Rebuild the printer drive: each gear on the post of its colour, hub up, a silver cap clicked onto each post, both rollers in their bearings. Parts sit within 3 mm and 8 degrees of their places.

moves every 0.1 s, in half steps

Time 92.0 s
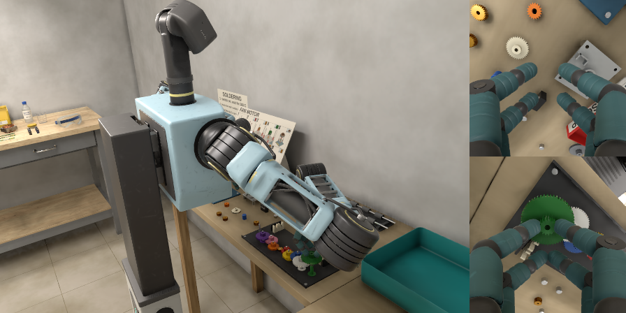C520 R541658485500600500405500532011t519486631i519514631m481507629r481492629e542601409 L496654589500600499540500592020t518518631i519482631m481482631r481518631e431570618

R500522497
R498528499
R498530499
R498522499
R498512499
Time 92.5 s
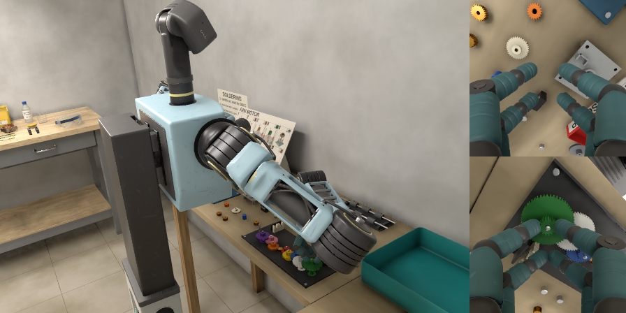C520 R541664485500600500405500532011t519486631i519514631m481507629r481492629e541602409 L496654589500600500540500592020t518518631i519482631m481482631r481518631e431570618

hold
hold
hold
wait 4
Rt500502499i500497499 L511500496500506500500
Rt500501500i500500499m500499500 L525502494500514500500
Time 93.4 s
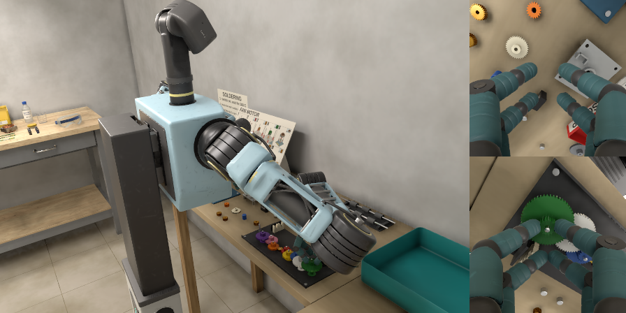C520 R541664485500600500405500532012t519486631i519514631m481507629r481492629e541603409 L497654589500600499541500591020t518518631i519482631m481482631r481518631e432570618

R500492500t500498500i500502500m500502500r500498500 L547504492500526500500
R500482500t500496500i500504500m500505500r500495500 L566506488501534498500e582490503
R498472499t500496500 L578508485501542498500
R498472499m500505501r500495501 L586508484501546498500
R497480498m500505501r500495501 L586508484500548500500
